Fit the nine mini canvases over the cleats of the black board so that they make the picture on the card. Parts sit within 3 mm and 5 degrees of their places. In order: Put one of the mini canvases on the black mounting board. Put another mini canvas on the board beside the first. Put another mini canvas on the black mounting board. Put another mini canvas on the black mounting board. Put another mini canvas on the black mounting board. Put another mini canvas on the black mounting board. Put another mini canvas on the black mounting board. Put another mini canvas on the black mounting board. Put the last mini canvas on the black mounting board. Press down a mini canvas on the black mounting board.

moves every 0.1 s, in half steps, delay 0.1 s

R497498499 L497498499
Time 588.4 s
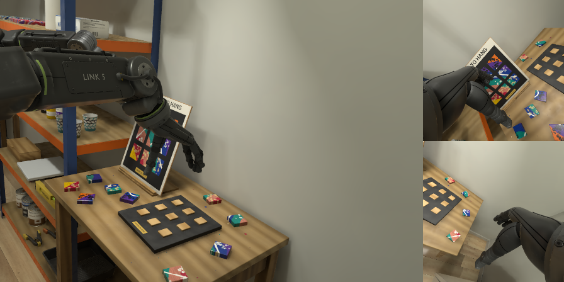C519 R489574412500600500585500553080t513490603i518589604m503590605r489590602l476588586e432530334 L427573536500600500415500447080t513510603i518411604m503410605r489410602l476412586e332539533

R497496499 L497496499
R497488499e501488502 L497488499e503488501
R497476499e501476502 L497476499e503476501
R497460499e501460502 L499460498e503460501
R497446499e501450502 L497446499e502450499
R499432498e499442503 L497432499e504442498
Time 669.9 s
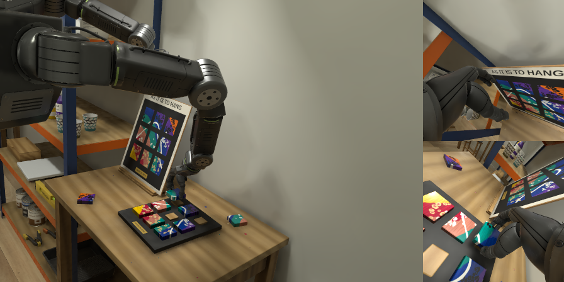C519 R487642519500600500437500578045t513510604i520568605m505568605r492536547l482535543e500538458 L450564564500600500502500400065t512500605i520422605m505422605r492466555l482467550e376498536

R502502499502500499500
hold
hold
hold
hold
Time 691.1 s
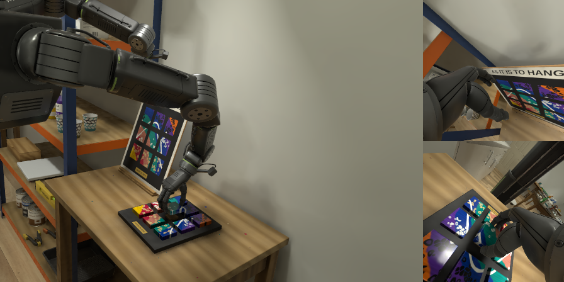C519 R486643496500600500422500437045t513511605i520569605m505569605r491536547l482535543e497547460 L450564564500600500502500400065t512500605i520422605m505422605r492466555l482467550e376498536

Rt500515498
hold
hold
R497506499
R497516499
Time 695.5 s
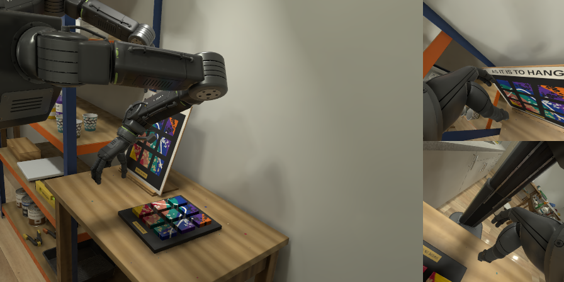C519 R440617483500600500423500436065t513500605i520579605m506578605r491534555l482534549e501533458 L450564564500600500502500400065t512500605i520422605m505422605r492466555l482467550e376498536

hold
hold
hold
hold
hold
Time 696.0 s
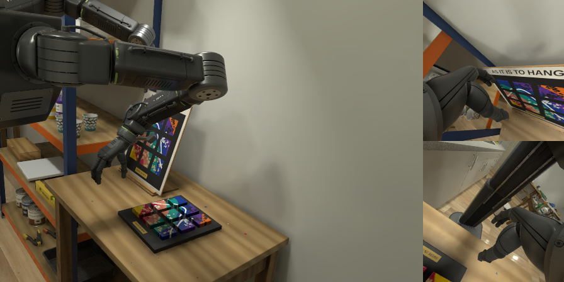C519 R440617483500600500423500436065t513500605i520579605m506578605r491534556l482534549e501533458 L450564564500600500502500400065t512500605i520422605m505422605r492466555l482467550e376498536

done
